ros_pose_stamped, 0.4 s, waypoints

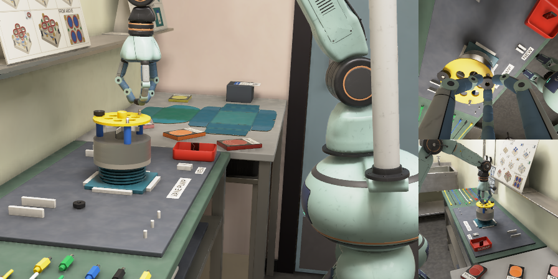R 479 91 212, 1 0 -100, -100 -3 -1, 20, tips 0 -19 146, 14 8 146, -17 9 146. Base. Camera 67 1431 465, 17 -95 -24, -98 -18 3
pose: {position: {x: 0.4788, y: 0.0909, z: 0.2121}, orientation: {x: -0.719, y: 0.695, z: -0.005, w: 0.003}}
gripper: {position: 0.0200}
thumb: {thumb_x: 0.0000, thumb_y: -0.0191, thumb_z: 0.1458}
index: {index_x: 0.0139, index_y: 0.0084, index_z: 0.1464}
middle: {middle_x: -0.0166, middle_y: 0.0086, middle_z: 0.1463}
base: {forward: 0.0000, left: 0.0000, turn_left: 0.000}

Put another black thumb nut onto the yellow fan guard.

pose: {position: {x: 0.4789, y: 0.0923, z: 0.2055}, orientation: {x: -0.718, y: 0.696, z: -0.002, w: 0.005}}
gripper: {position: 0.0056}
thumb: {thumb_x: 0.0000, thumb_y: -0.0096, thumb_z: 0.1414}
index: {index_x: 0.0011, index_y: 0.0003, index_z: 0.1392}
middle: {middle_x: -0.0026, middle_y: 0.0006, middle_z: 0.1393}
base: {forward: -0.0002, left: -0.0002, turn_left: 0.000}
